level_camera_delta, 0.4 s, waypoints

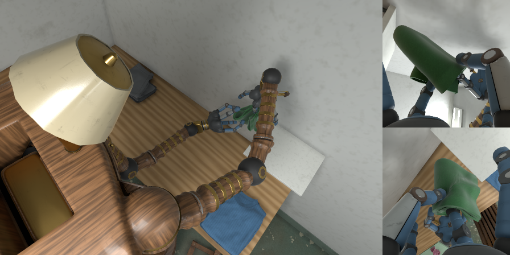R 414 1129 758, 7 99 8, -68 11 -72, 5, tips 0 -14 179, 116 0 177, -2 11 184, -115 0 178. L 337 1209 768, 95 -24 21, -27 -24 93, 57, tips 0 39 179, 146 0 157, 0 -37 179, -146 0 158. Base. Camera 2520, 5 87 49, 100 -6 0

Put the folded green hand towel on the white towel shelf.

R500500500500500500495t500517491i500500499m502469482r500500500 L500501498500500500487t500493500i500500500m500507500r500500500
